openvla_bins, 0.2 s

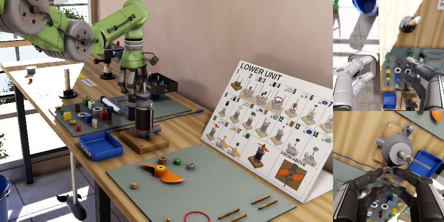R -109 -59 1196, -4 93 38, -48 31 -82, 17, tips 19 -17 146, 18 16 146, -18 6 142, -18 -7 143. L -443 -244 1370, -4 92 38, 84 -18 52, 63, tips 18 40 147, 18 -39 147, -18 -39 147, -18 39 147. Base. Camera 555, 4 -92 -38

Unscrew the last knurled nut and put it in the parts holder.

132 127 128 128 173 147 36 128 126 128 128 129 128 128 129 128 128 127 128 128 128 128 128 128 128 130 128 128 128 128 128 128 128 128 128 128 128 128 128 128 128
